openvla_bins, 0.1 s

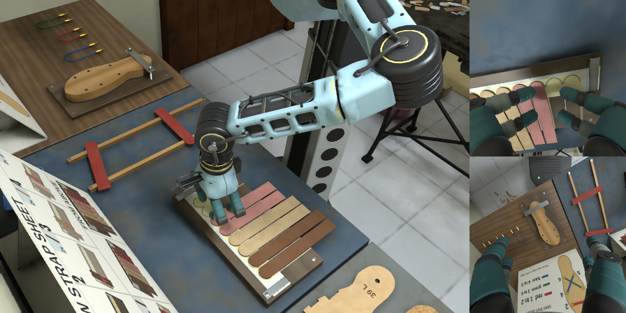R -280 -412 975, -6 69 72, 24 72 -66, 112, tips 19 -66 131, 19 66 131, -19 66 131, -19 -66 131. L -37 102 910, -3 67 74, -47 -66 58, 29, tips 19 22 110, 19 -23 110, -19 -21 109, -19 22 109. Base. Camera 1590, 6 -69 -72

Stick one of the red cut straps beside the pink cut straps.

128 128 128 128 128 128 255 128 128 128 128 128 128 128 128 128 128 128 128 107 119 133 126 150 153 60 128 128 128 128 129 128 128 128 128 128 128 128 128 128 128
